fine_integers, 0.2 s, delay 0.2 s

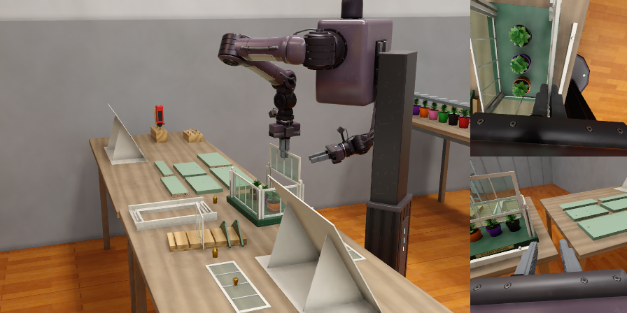R 294 -277 140, 78 56 -26, 59 -81 0, 34. L 306 -32 212, 0 0 -100, -59 -81 0, 3. Base. Camera -582 1760 732, 51 -82 -26, -85 -52 -1
29369,-27699,13987,-21289,-6913,-16279,3422,30595,-3211,21244,-29879,9694,22,339,0,0,0

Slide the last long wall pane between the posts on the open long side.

29378,-27710,13972,-21292,-6914,-16275,3422,30547,-3193,16554,-29886,9694,29,39,-11,10,-1
